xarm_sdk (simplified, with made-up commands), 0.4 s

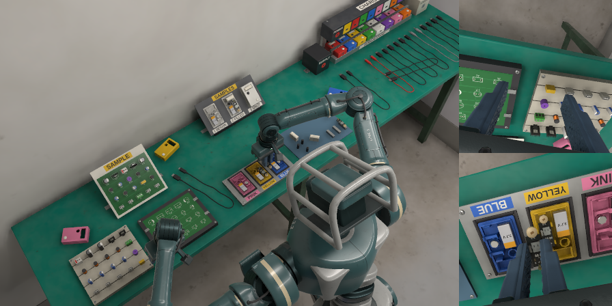R 438 -109 84, -1 0 -100, 1 100 0, 12. L 344 392 133, 22 14 -97, -1 99 14, 60. Base. Camera -282 543 1474, 49 -33 -81, -60 -80 -3
right.set_servo_cartesian([438.2, -109.5, 84.4, -179.8, -0.4, 179.3])
right.set_gripper_position(95)
left.set_servo_cartesian([343.9, 391.6, 132.7, 171.9, 12.4, 178.7])
left.set_gripper_position(466)
base.move(0.0, 0.0, 0.0)

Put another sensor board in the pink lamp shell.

right.set_servo_cartesian([440.8, -25.1, 62.6, -180.1, -0.3, 179.3])
right.set_gripper_position(74)
left.set_servo_cartesian([343.8, 391.8, 132.5, 172.0, 12.4, 178.7])
base.move(0.1, -0.2, 0.0)
